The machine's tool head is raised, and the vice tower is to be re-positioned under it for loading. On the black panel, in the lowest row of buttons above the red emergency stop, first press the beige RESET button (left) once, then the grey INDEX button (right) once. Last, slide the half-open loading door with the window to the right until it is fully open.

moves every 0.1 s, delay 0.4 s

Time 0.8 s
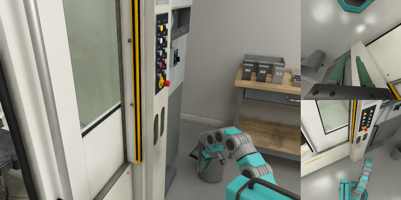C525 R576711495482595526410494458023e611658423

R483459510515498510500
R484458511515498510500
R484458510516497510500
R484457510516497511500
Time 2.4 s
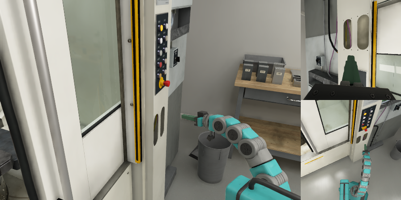C525 R546638511436518575423492437000e618657414

R487457507516498511500
R487457506516498511500
R486457506516498511500
R489465505514498509500
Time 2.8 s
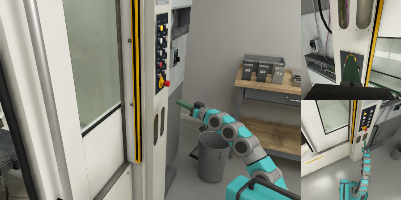C525 R539619514433491573427495432000e616658420

R493478503509499506500
R498487501505500504500
R499495500503500502500
hold
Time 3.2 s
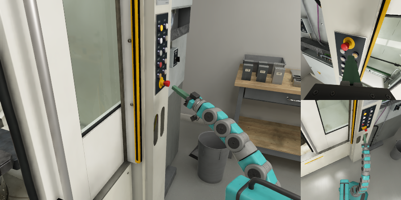C525 R533602516433467567430499429000e612659430

hold
hold
hold
hold
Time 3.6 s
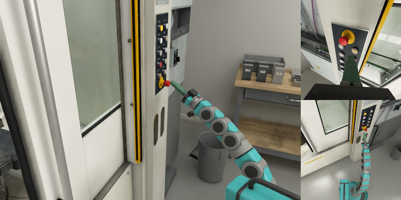C525 R532599516434461565430500429000e611659432

R503499500
hold
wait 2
R494492507
R487486514
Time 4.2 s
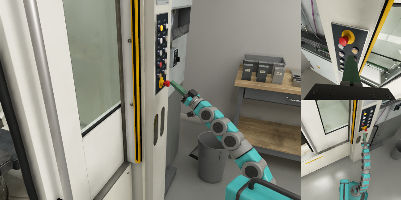C525 R532598516434461565430500429000e612659432

R483485518
R484485515
R486491510
R490495505
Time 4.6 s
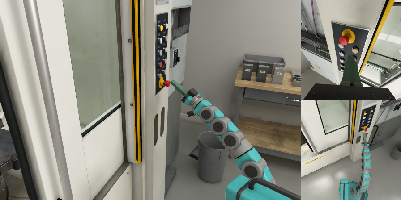C525 R530596518434461565430500429000e606659436

R493498503
R496498502
R499498501
R498498501
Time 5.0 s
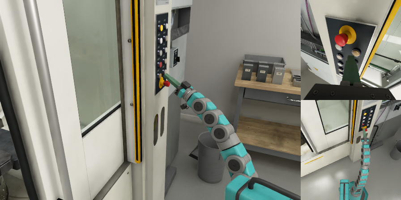C525 R523592524434462565430500429000e596659443

hold
hold
R503498499
R506498497
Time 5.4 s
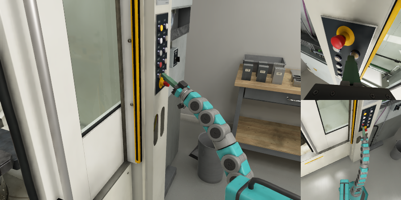C525 R521592525434461565430500429000e594660444

R510498496
R514499496
R519499504501503501500
R520500515501506501500
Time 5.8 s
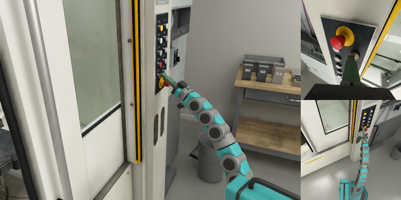C525 R521592525434461565430500429000e595659443

R518501526501507501500
R516500532501506501500
R509501530501504501500
R503499520
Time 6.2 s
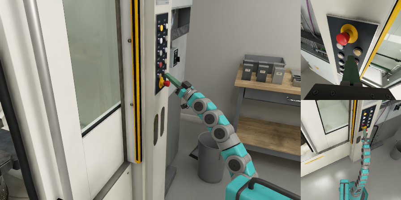C525 R528591526437459566427500431000e599659442

R500499510
hold
hold
hold
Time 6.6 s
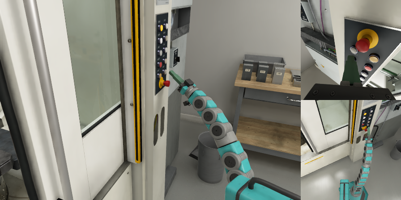C525 R532592538442458570423500436000e596662451

R502499499
hold
R502498499
R502498498
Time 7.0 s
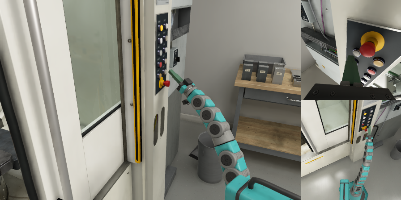C525 R532592540443458570423500437000e595662452

hold
hold
hold
R497499502
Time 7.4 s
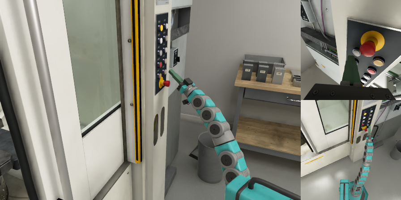C525 R532591540443458570423500437000e595662452

R493499503
R493499503
R497498501
R498499501
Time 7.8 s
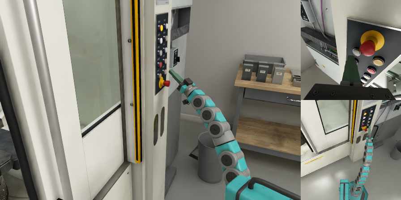C525 R531591540442458570423500437000e594662452

R498499501
R498499501
hold
R503499499
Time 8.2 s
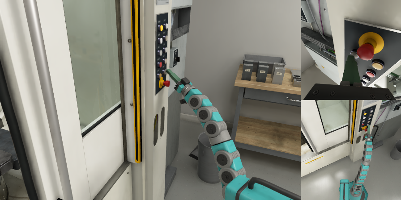C525 R528591541443458570423500437000e591663454

R506499498
R510499496
R514499493
R518497484
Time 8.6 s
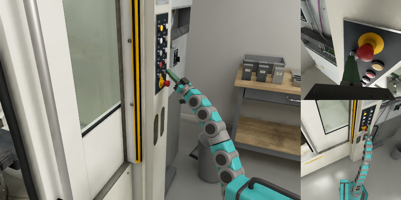C525 R528591541443458570423500437000e591663454

R517497479
R509499486
R505498495
hold
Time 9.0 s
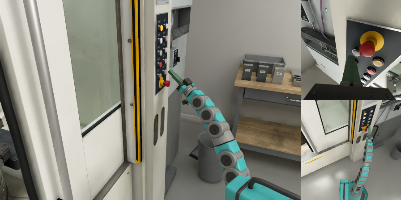C525 R533591538443457570422500437000e597661449

hold
hold
hold
hold
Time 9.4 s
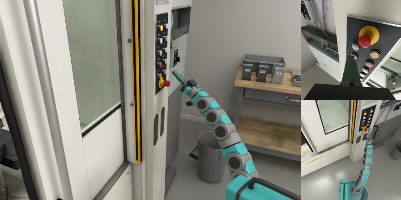C525 R536591534443458570422500437000e601660446

hold
hold
hold
R497502492501497501500
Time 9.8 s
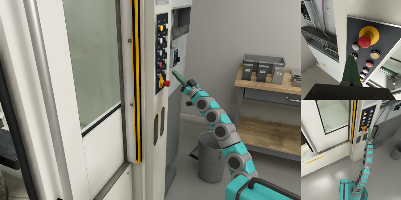C525 R535591534443458570423500437000e600660446

R491506482501493501500
R483511469502489502500
R477514458503486503500
R473519455503485503500
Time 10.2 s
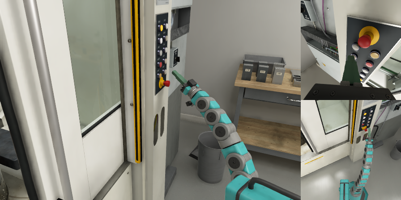C525 R535592533442457569424500435000e602660445

R473520456503485503540
R472521456502485503540
R473521457502487502540
R473522456502488502540
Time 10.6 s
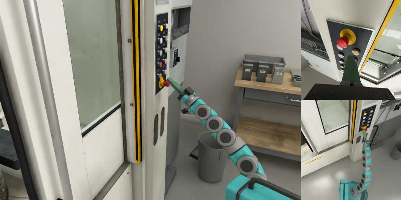C525 R525598516432452555437500422000e612664444

R472523457502488502540
R473522458501490502540
R473523458501491501540
R474523459501492501540
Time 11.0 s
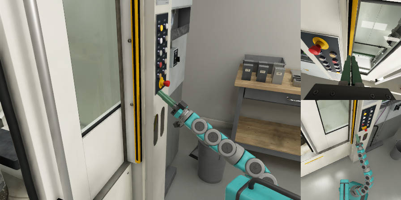C525 R513608497425447540454500411011e617672448

R472524459501493500540
R473524460500494500533
R472524460500495500500
R473523460500497500500
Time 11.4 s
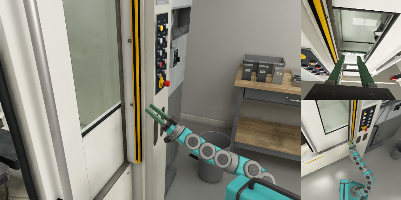C525 R501619478422445528466500406047e613678451

R472523460500498499500e478499485
R473522460500498498500
R473522460
R473521460500501498500
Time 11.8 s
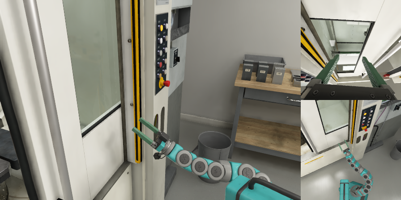C525 R489630460420445523472499404080e605679446

R473519460500502498500
R473519459499503497500
R471520460499504497500e469496458
R472517460499505497500e468498457
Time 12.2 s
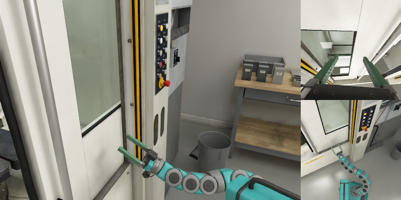C525 R476640442418448523473500404080e594677435

R472516460498506496500e469499452
R472515459498507496500e468501448
R473512459498508496500e467503450
R474511460498508496500e465506458
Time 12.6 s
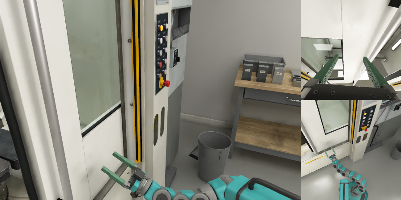C525 R463649424417452528468500405080e581674416

R477508464498508496500e465508470
R483507474498507496500e470509482
R491503486499505498500e479507491
R496501495
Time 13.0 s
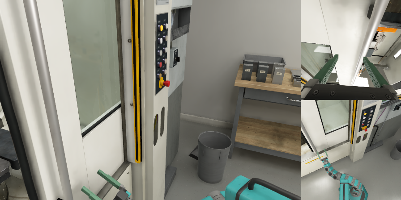C525 R451654405418459539457500410080e567675395

hold
R501498502
hold
hold
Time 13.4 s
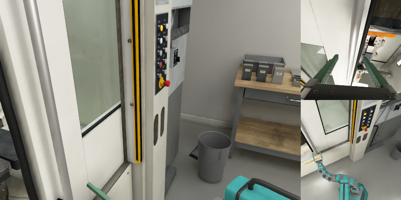C525 R445657397419463546451500413080e559677390

hold
R500499502
R500499503
R500499503
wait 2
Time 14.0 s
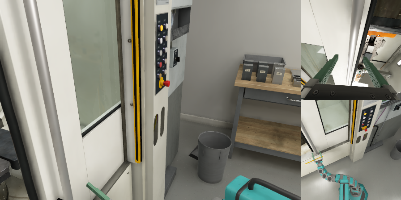C525 R445656397419463546451500413080e558678389

R490502505
R478505511
R471507515
R471507516500500500460
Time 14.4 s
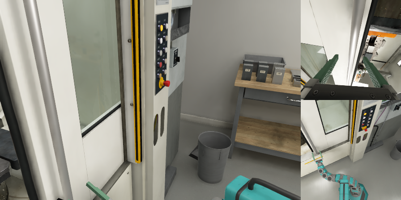C525 R445656398419463546451500413080e558678390

R477506513500500500460
R485504510500500500460
R493502505
R498501502500499500460
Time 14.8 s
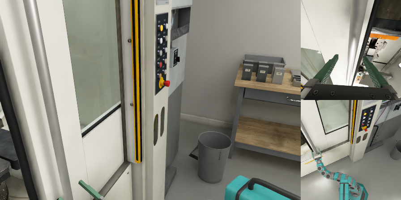C525 R433659403420463546450500413080e548681390

R501500501500499500460
R500500501500500500460
R500499500500500500460
R500499500500500500460
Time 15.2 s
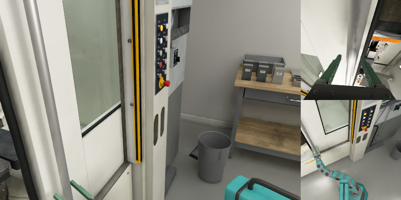C525 R429660405419463546450500413052e544683391

R501499501
hold
hold
hold
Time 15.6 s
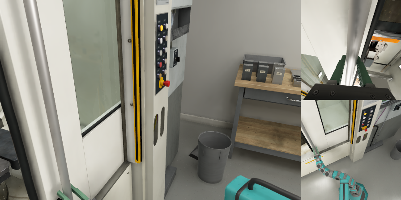C525 R429660405419463546451500413029e544683391

R502499503
R503499505
R504499508
R506499511
R507499514
R509499518
R511499523
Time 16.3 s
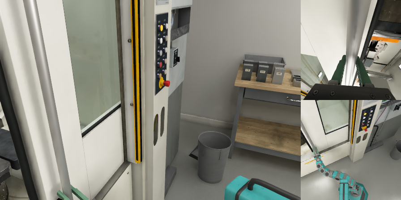C525 R429660405419463546451500413029e544683392

R512499527
R514499530
R515499532
R515499533e509500524
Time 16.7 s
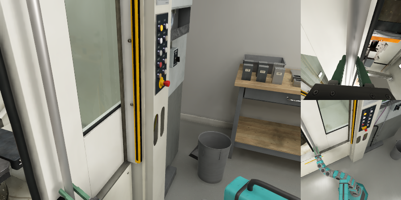C525 R430660409419462545451500413029e546682395

R516499536e510500526
R517499538
R519499543
R521499547
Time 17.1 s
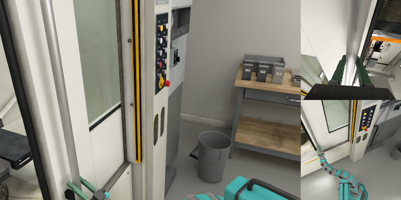C525 R435660420419462545452501413029e551681405

R522499551
R523499552
R523499552
R522499551e517505534
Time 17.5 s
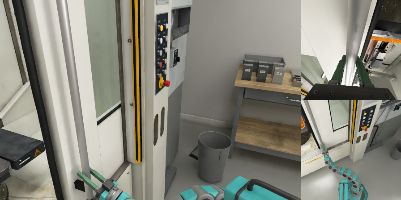C525 R441660434418462544452501412029e558680417

R522499550
R521499549
R521499549
R521499548
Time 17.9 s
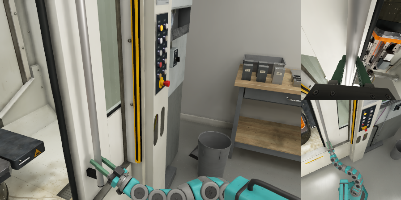C525 R449660453418463544452501412029e567681431

R521499548
R521499548
R520499546
R519499543e512512524
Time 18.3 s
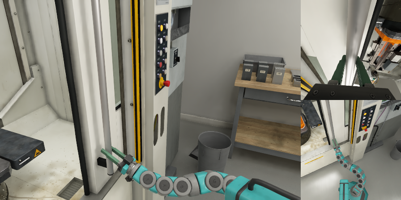C525 R456660471418463544452501412029e575684444

R517499539e510512521
R515499535
R513499530
R511499526
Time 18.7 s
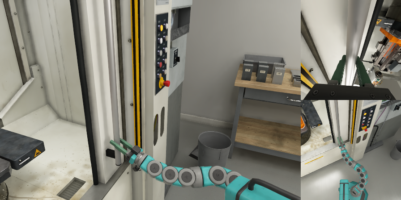C525 R463660487418463544452501412029e582688455

R509499522
R508499518
R507499515
R506499514
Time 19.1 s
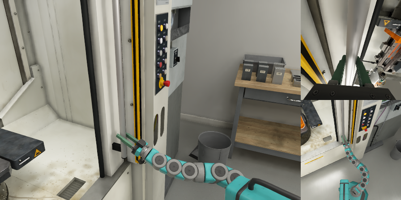C525 R468660499418463545452500412029e586692461

R505499513
R505499512
R505499512
hold
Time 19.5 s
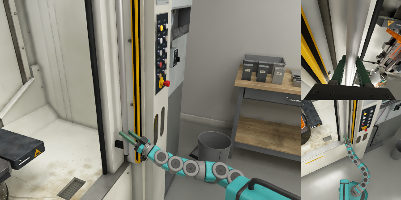C525 R470660504418463544452500412029e588693464

R505499513
hold
hold
R504499510500502501531
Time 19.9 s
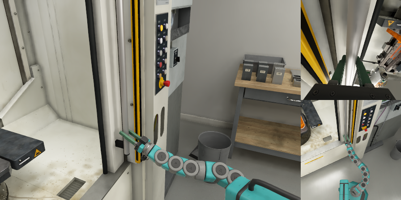C525 R470660504418463545452500412029e588694464

R503499508
R502499505
R501499503
R502499500
R504498495
R511498491
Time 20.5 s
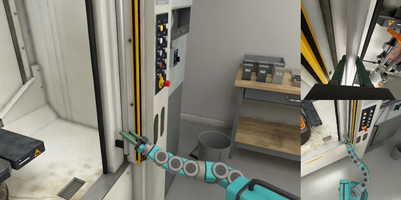C525 R470660504419463545452500412029e588694464

R519498487
R529498482
R537498479
R539499478e540500489
